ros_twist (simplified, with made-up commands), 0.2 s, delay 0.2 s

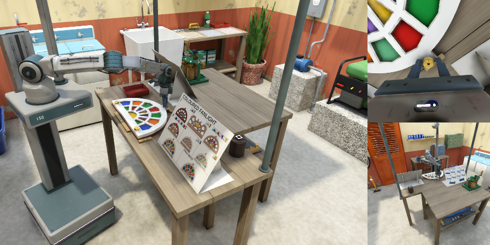R 318 616 55, 1 0 -100, -62 78 -1, 40. Base. Camera 1472 -388 870, -59 61 -53, 70 71 3

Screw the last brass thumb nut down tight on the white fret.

twist: {linear: {x: -0.001, y: -0.003, z: 0.004}, angular: {x: 0.06, y: -0.02, z: -2.23}}
gripper: {position: 0.014}
cmd_vel: {linear: {x: 0.000, y: 0.000}, angular: {z: 0.00}}
